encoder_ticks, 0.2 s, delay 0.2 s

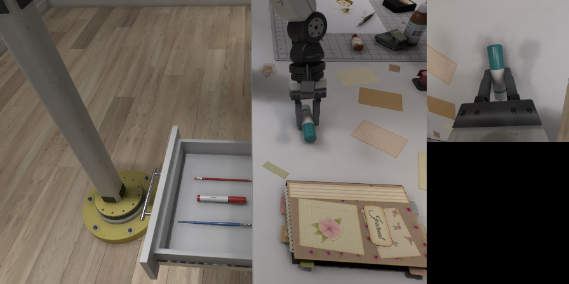R joints 11 79 65 136 -31 -63, 667 -178 270, 13 -39 -91, -99 -1 -14, 23. Camera 522 -651 721, -9 66 -74, 100 8 -4
2173,2947,2785,3595,1693,1334,23

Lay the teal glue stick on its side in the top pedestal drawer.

2176,2803,3019,3338,1791,1459,0
